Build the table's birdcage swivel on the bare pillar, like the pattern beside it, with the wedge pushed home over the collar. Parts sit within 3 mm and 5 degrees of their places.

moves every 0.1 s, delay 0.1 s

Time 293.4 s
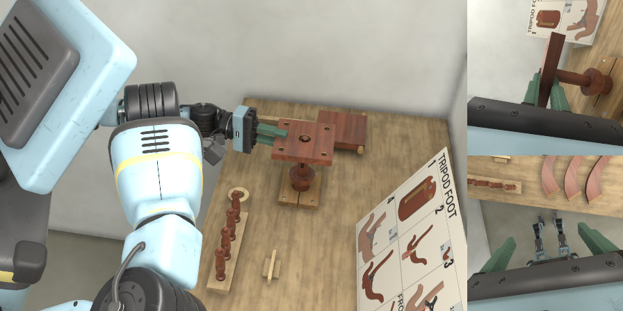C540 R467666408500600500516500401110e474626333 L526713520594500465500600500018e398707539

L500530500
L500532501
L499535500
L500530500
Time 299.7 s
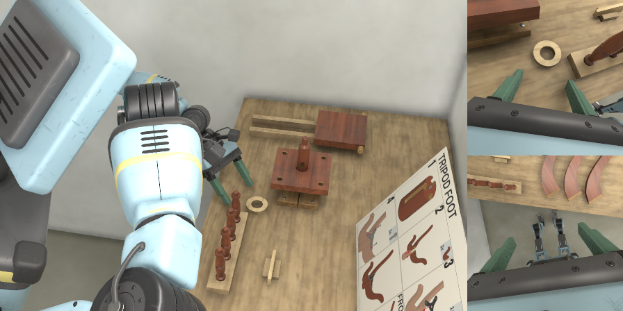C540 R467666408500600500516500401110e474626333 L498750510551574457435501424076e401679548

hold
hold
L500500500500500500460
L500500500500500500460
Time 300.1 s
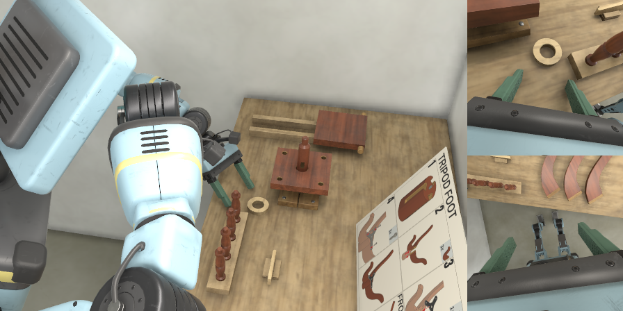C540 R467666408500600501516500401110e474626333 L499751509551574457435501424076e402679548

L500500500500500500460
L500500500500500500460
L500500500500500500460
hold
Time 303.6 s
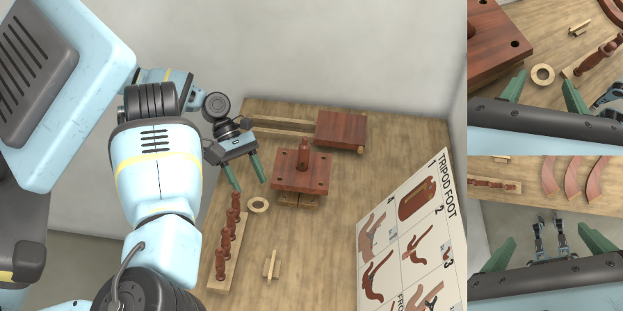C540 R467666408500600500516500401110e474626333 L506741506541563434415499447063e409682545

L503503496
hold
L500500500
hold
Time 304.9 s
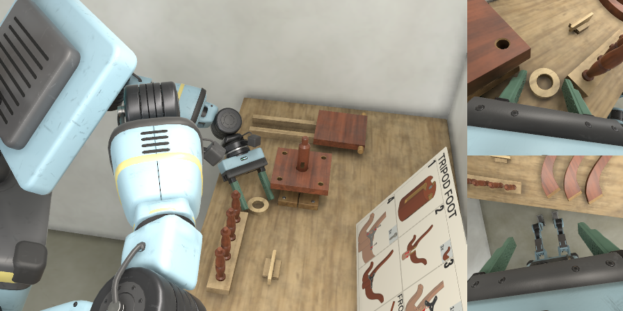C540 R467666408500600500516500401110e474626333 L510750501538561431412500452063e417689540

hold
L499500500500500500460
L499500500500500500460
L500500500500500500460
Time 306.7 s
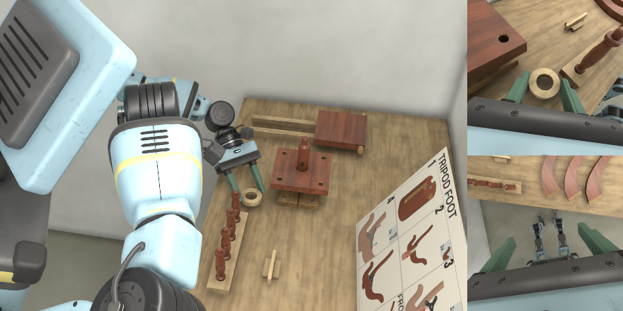C540 R467666408500600501516500401110e474626333 L505746504538562431412500452052e412686543

L495476508500490500500
L500472507500486500500
L504469507500483500500e483481508
L509468507500481500500e486481506
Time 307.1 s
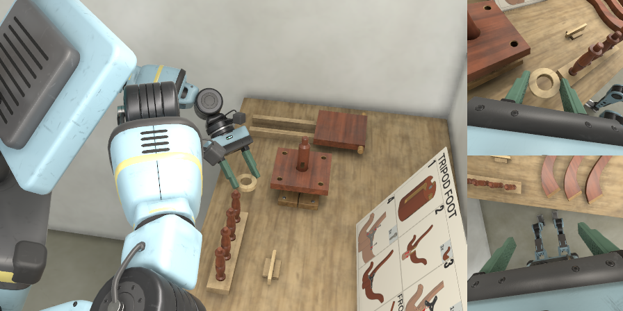C540 R467666408500600501516500401110e474626333 L503736508547562437419500441052e403680547

L512469506500481500500e491483504
L515471506500482500500e497485502
L518471506500482500500e501485501
L521472506500481500500
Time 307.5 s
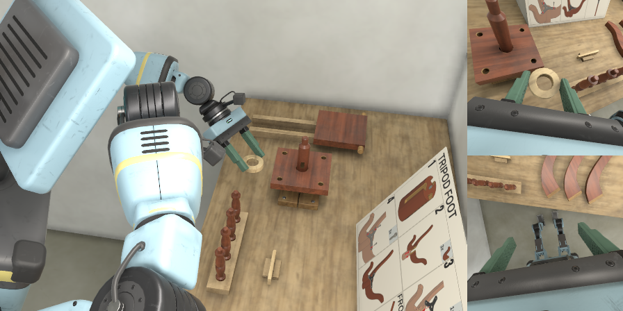C540 R467666408500600500516500401110e474626333 L508723511563562452439501421052e399673549

L522475505500481500500
L524475505500481500500
L526478505500481501500
L528480506500481500500
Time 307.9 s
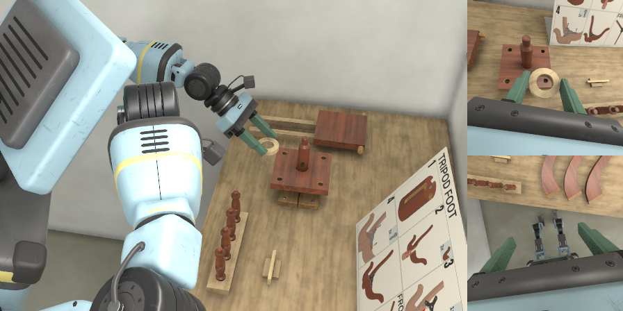C540 R467666408500600500516500401110e474626333 L517711513573562471463501407052e403667548

L529482506500481500500
L530486505500481500500
L529490504500481500500
L523498504500484500500e526496487
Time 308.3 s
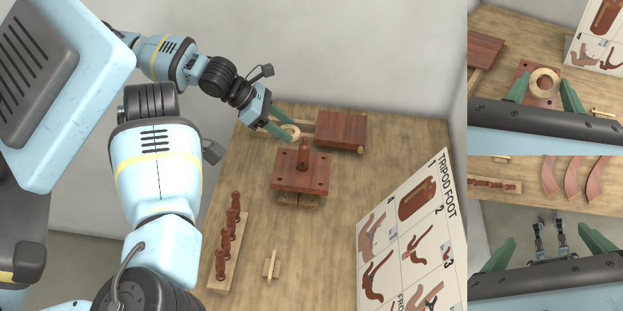C540 R467666408500600500516500401110e474626333 L528704515578562490487500401052e414664544

L515504503500489500500
L507504502500494499500
hold
L499500499500500500500
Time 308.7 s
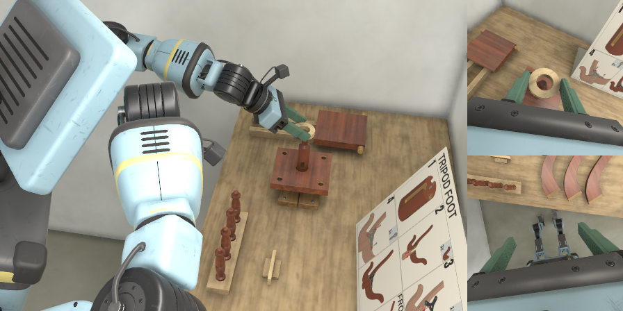C540 R467666408500600500516500401110e474626333 L537704517578562507508501400052e422663540

hold
L501501500
L502504500
L503507500
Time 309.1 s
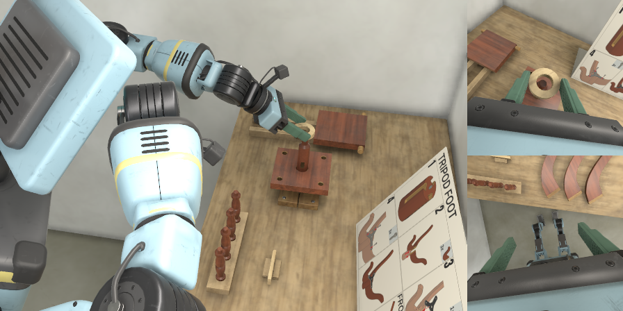C540 R467666408500600501516500401110e474626333 L537704517578562507508501400052e422663540

L503513500
L502518500
L500518500
L500514500
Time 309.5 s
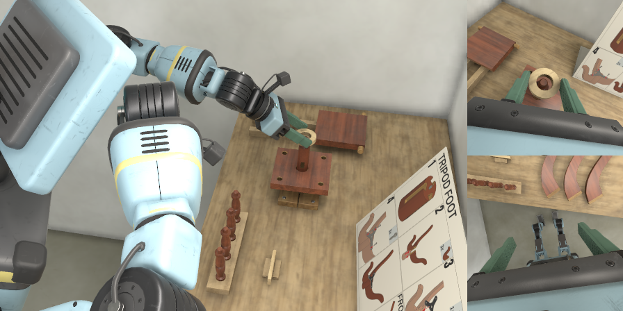C540 R467666408500600501516500401110e474626333 L538709517578562507508500400052e423666539

L500515500
L500518500
L499526500e503508498
L499532499499500501500
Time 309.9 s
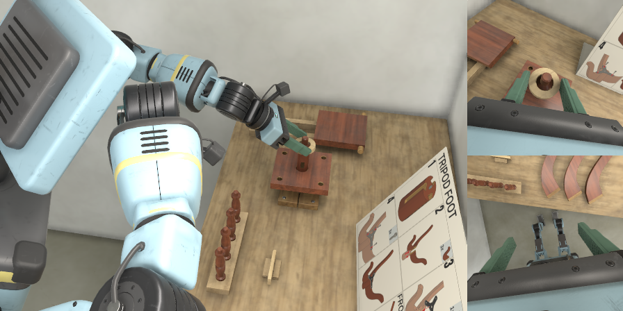C540 R467666408500600501516500401110e474626333 L538716517578562507508501400052e424669539

L499531499
L499526499
L499517499
L499510499
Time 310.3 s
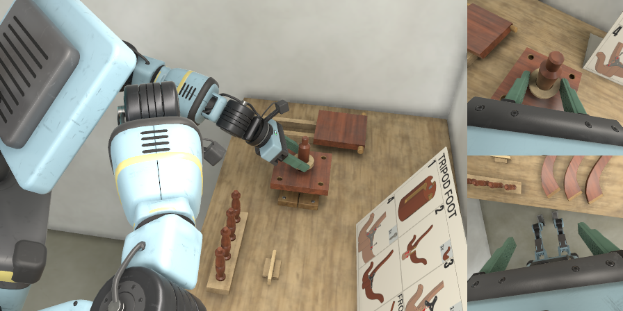C540 R467666408500600500516500401110e474626333 L538729517578562506508500400052e425674538

hold
L500501499
hold
hold
L499501499500500500520
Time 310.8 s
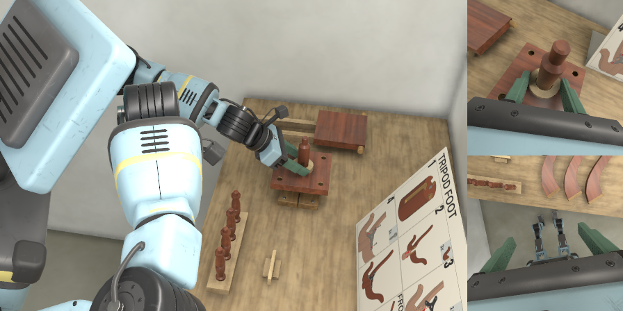C540 R467666408500600501516500401110e474626333 L538731517578562507508500400052e425675538

hold
hold
L501499501
hold
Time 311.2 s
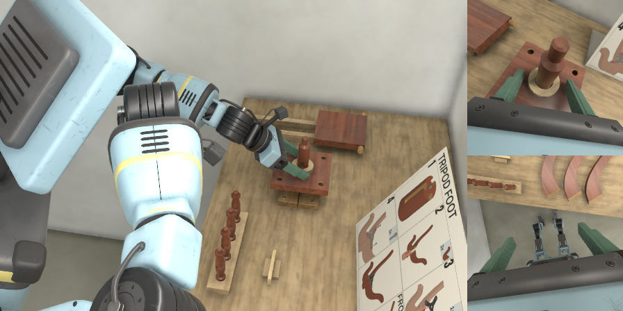C540 R467666408500600501516500401110e474626333 L538732517578562507508500400072e425676538

hold
hold
L495496499
L490490499
L487480500499497501500
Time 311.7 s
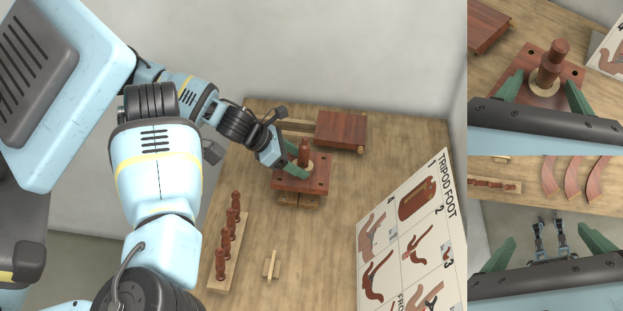C540 R467666408500600501516500401110e474626333 L538731517578562507508500400072e425675538

L486470499498493502500e492484506
L488462494497488504500e498480502
L490457489496484505460e506480497
L490459480496483505460e512482493
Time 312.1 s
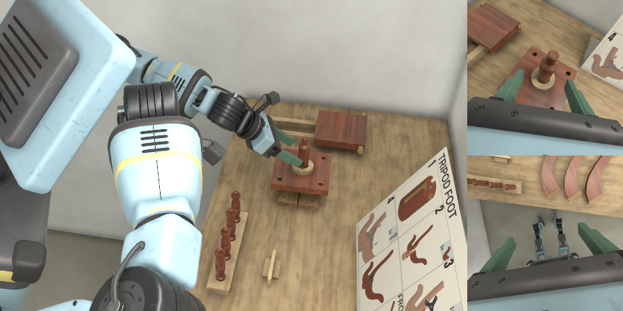C540 R467666408500600500516500401110e474626333 L532721516576564511516498401072e421669540

L489466472496483505460e518482488
L489477463496483505473
L489487457496483505500
L488500454496483505500
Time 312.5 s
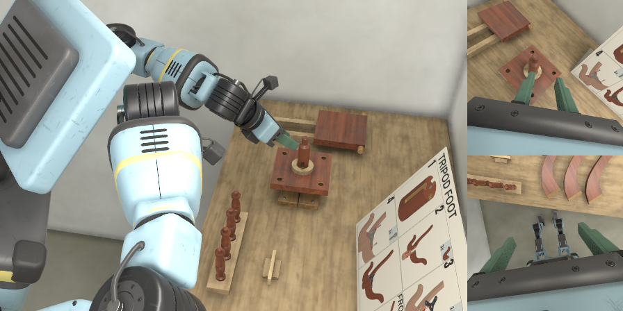C540 R467666408500600500516500401110e474626333 L527705506567570524540494408035e429662535

L489506453496483505500e534496468
L489514453495483505500e534498464
L491517455496483505500
L491522456496483505500
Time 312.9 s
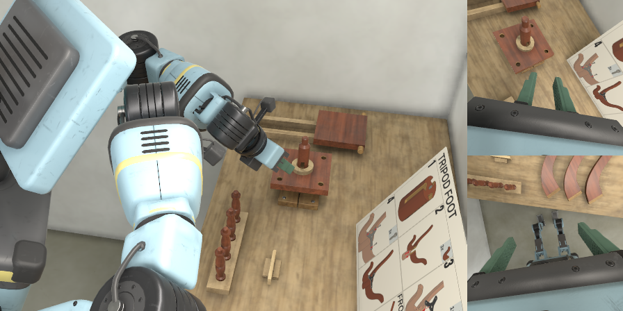C540 R467667408500600500516500401110e474626333 L522705486554577535562492422030e443660522

L491524456495483505500
L491526458495483505500
L491528459496483505500e520516459
L492530459496484505500e517517458
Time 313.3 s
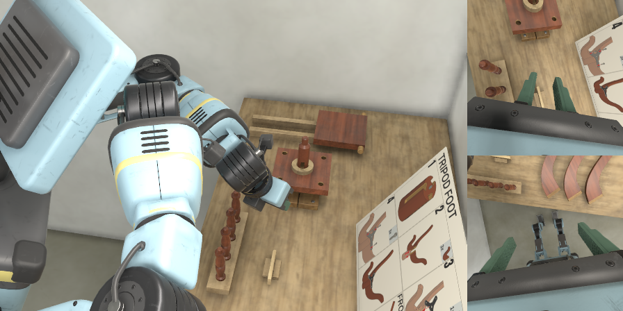C540 R467666408500600500516500401110e474626333 L518716464535584542583493444030e455666505

L493531460496484504500e513520459
L493534462495483504500e510522459
L493535466495484505500
L495530475496487504500
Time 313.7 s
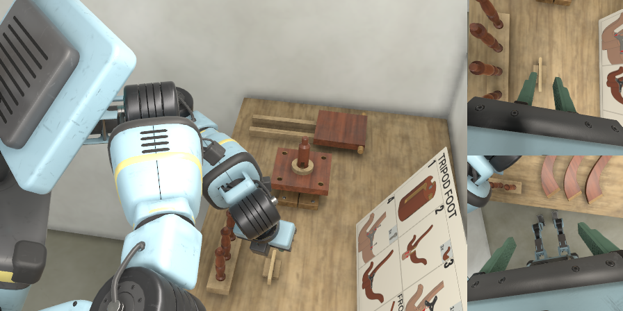C540 R467666408500600500516500401110e474626333 L515730447518588543594497467030e461675487

L497524485498491502500
L499514493499495501500
hold
hold
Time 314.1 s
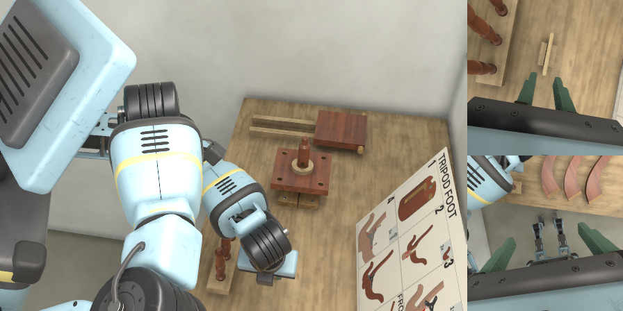C540 R467666408500600500516500401110e474626333 L513741439508590542598500482030e462682477

hold
hold
L500503501
L499507502
L500511504499500500500
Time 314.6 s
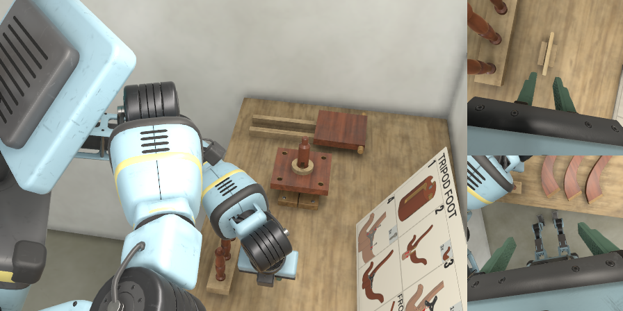C540 R467666408500600501516500401110e474626333 L513742439508591542598500482030e462682477

L501513506
L501514507
L501514506
L501511505
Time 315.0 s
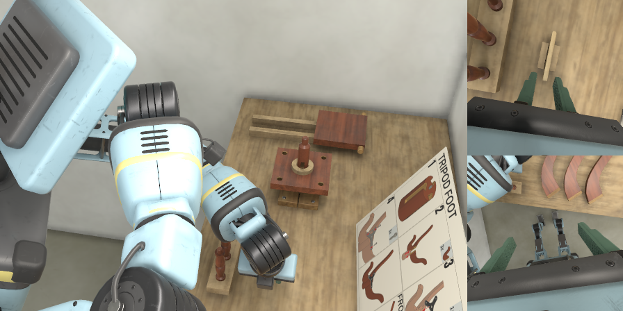C540 R467666408500600501516500401110e474626333 L514747441508591541598500482030e461685478

L501508504
hold
L500501501
L500500500500500500470
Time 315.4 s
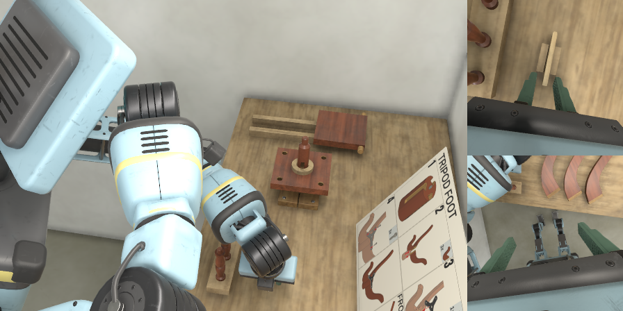C540 R467666408500600501516500401110e474626333 L514750443508591541598500482030e461687479

hold
hold
hold
hold
